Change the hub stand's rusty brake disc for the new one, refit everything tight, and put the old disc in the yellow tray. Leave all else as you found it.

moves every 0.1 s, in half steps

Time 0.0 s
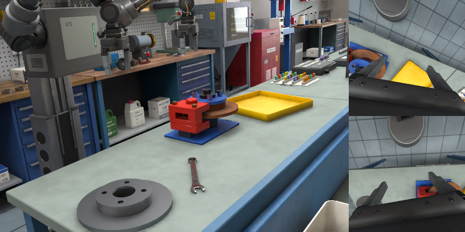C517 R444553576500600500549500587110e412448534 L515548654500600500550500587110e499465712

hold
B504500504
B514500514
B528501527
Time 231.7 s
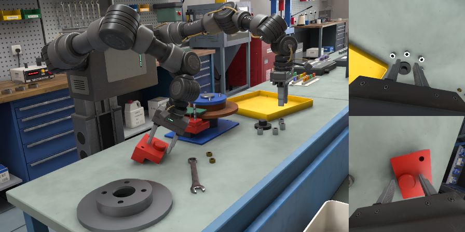C517 R480609517455589509413454516061e462509500 L596592563500600500446500416034e556511610

R500500500
hold
hold
R506486499
R512470497
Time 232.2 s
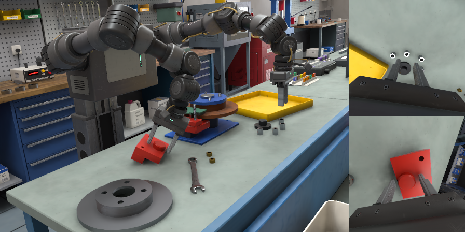C517 R480608517455589509413454516061e462509500 L596592563500600500446500416034e556511610

R518448496
R518432499501498498540
R518436506507486495540
R515450517515470491540
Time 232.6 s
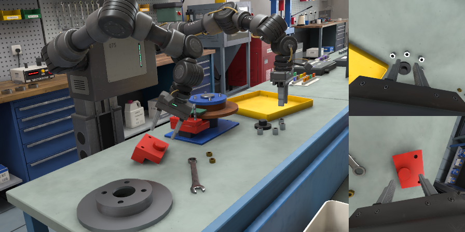C517 R484595517456590509411456511061e461500503 L596592563500600500446500416034e556511610

R518454529522446484540e491450521
R525454540529426479534e489444527
R529450548530414478500
R529448553531410476500
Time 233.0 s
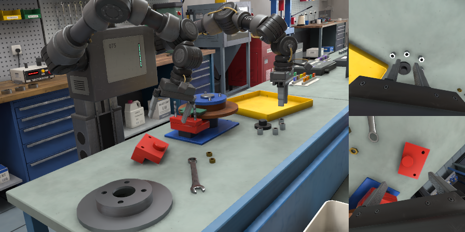C517 R489585525465593506414470458109e459489508 L596592563500600500446500416034e556511610

R532450556528406477500
R534460554526404477500
R537474560523404477500
R538486565519404479500e507470543
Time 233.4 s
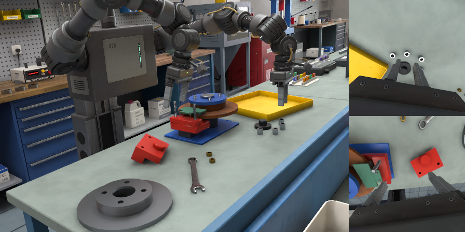C517 R497577537478597504463495407109e457480515 L596592563500600500446500416034e556511610

R538494568515402481500e515474550
R541500570513402480500e517482549
R541502570510402480500e516486551
R539504566506406482500e516488551
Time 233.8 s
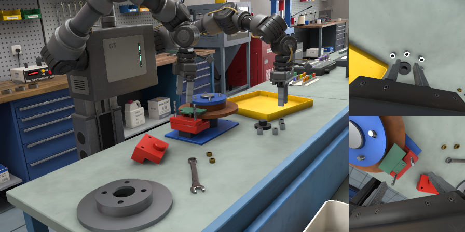C517 R505576552490600501535505406109e460475527 L596592563500600500446500416034e556511610

R532516556502422484500e520496543
R525532543501440488500e524510531
R516554528501460493500e529528518
R510568516501478496500e534546499
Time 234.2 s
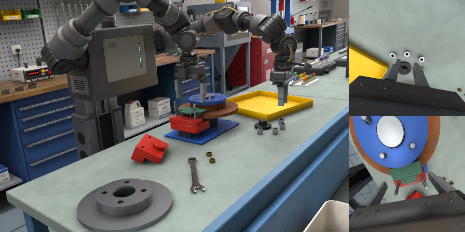C517 R511583562499600500574501433109e466477535 L596592563500600500446500416034e556511610

R503560505501490496500e529550482
R500544500e521538483
R498524499500500500500e511522493
R500512500
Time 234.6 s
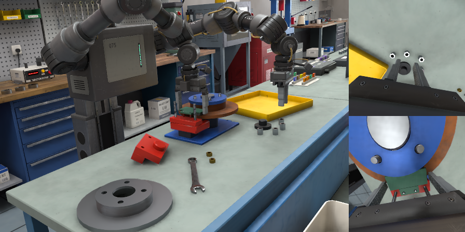C517 R511593563500600500577500436109e471485532 L596592563500600500446500416034e556511610

R499506502
R500504500e503510490
hold
hold
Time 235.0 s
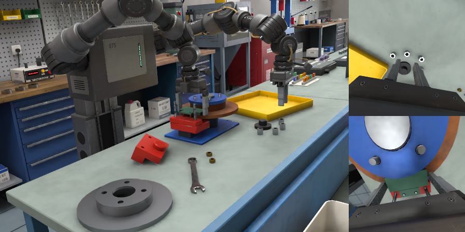C517 R511594563500600500577500436109e471487531 L597592563500600500446500416034e556511610

hold
hold
hold
R498498499500502500481
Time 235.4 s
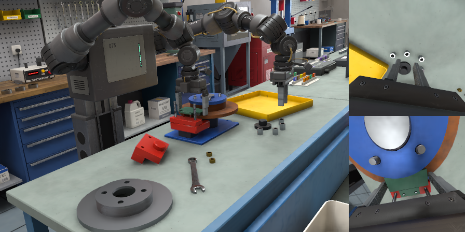C517 R511594563500600500577500436109e471487531 L596592563500600500446500416034e556511610

hold
R501500498
hold
R500498500
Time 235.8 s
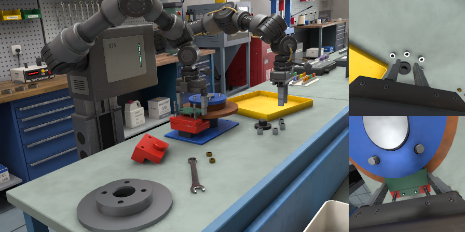C517 R511594563500600500576500435099e471487531 L596592563500600500446500416034e556511610

R500492500
R500484500
R498476499
R498472499
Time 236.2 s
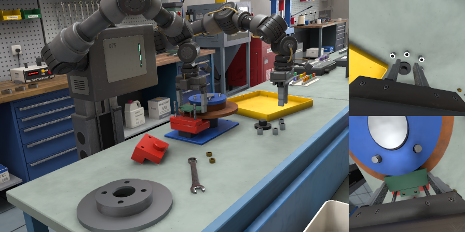C517 R511591563500600500576500435099e470486531 L597592563500600500446500416034e556511610

R497462498
R495454496
R497456498
R498466499
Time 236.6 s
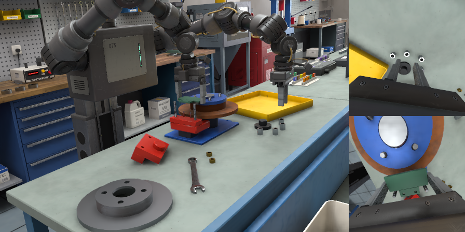C517 R511582562500600500576500436099e466480530 L596592563500600500446500416034e556511610

R500480500
hold
hold
R498486499
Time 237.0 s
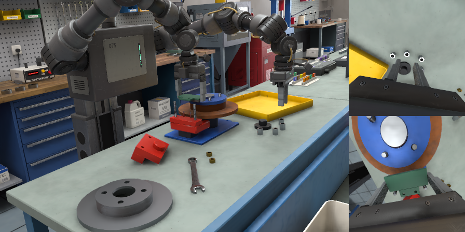C517 R511581562500600500576500436099e465479531 L597592563500600500446500416034e556511610

R494474495
R482470484
R467478471
R450488451
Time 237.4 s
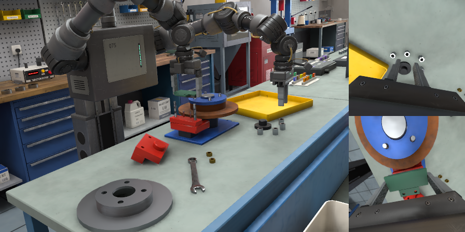C517 R506575557500600500576500436099e461475527 L597592563500600500446500416034e556511610

R435496434e446482440
R427502428e440484438
R424504428e438490436
R426510429e440498438
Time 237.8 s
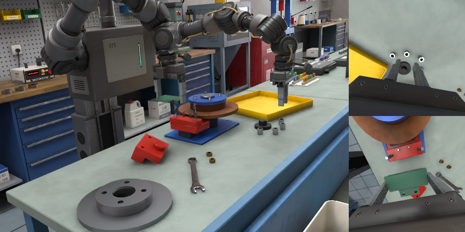C517 R490576542500600500576500436099e448472513 L596592563500600500446500416034e556511610

R429516429e438504439
R427522428e437510441
R429524429502500501500e436524432
R426526429e431538423
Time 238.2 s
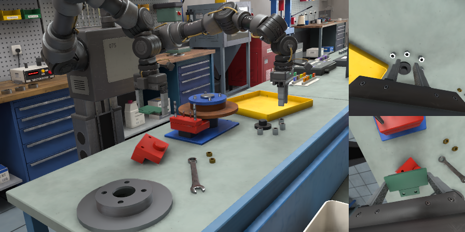C517 R475582526500600501577501436099e434475499 L597592563500600500446500416034e556511610

R427526431e428548426
R427526431e420556427
R427526431e413564429
R427526431e410560443
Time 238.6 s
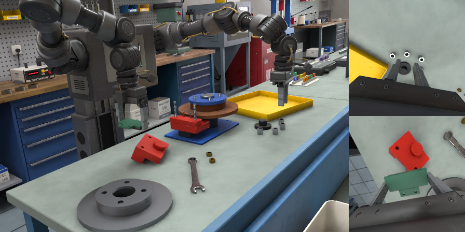C517 R459588511500600501577501436099e417487482 L597592563500600500446500416034e556511610

R427526431e406562452
R431528433e407558463
R435530437
R443544446
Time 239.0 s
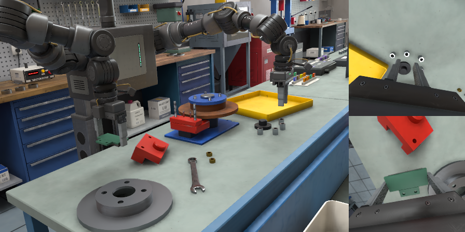C517 R445595496500600501577501436099e396500473 L596592563500600500446500416034e556511610

R456558458499502502500
R471574472
R482580481500500500500e490570484
R490564490
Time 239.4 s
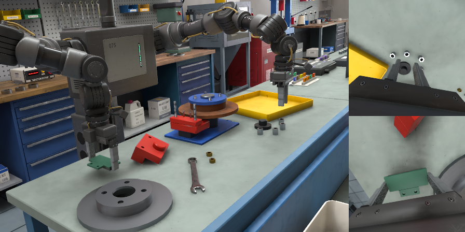C517 R439611490499600501576501435099e390513470 L597592563500600500446500416034e556511610

R495542496500500500500
R499522502
R502510504
R502504501
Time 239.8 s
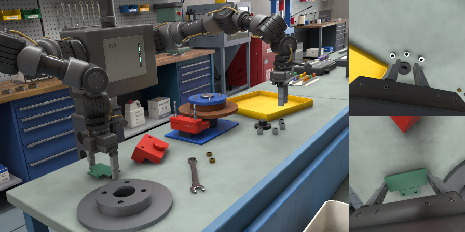C517 R439616490499600500576501435099e390518469 L596592563500600500446500416034e556511610

R502504501500500500510e497512498
hold
hold
hold
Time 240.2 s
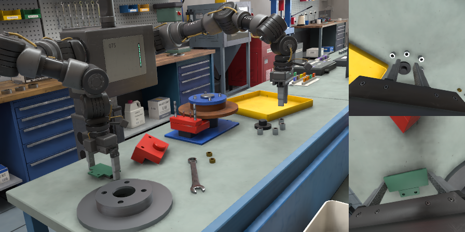C517 R439617490500600500576501435109e390519468 L596592563500600500446500416034e556511610

R499500502
hold
hold
hold
R500484500 L495498503499496502540
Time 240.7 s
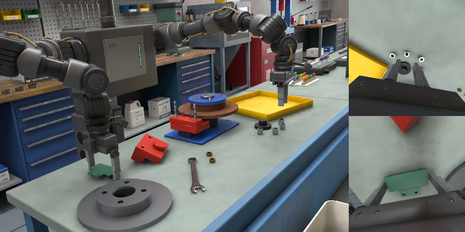C517 R439617490499600501576501435109e390519468 L596592563500600500446500416034e556511610

R500462500500502500500 L489494511499490502540
R505436504501518498500 L480488522499480502540
R508416509501538498500 L468482531499472502540
R516418518502554501500 L459476539499464502540e527470572
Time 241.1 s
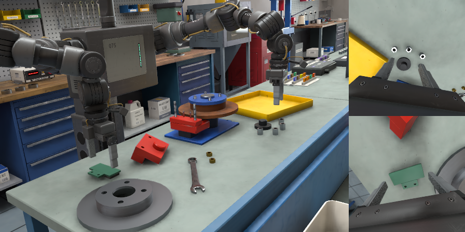C517 R439604491500600501567501425109e387513470 L592590567499600499459499409073e560508619

R529432528502566501500 L451472546498458503537e524462580
R545450543502574501500e550454511 L447472548496456505500e518462580
R560464557503580500500e571458513 L446474549498454506500e512466575
R569470567503584500500e586462517 L448474551499452504500e511474570
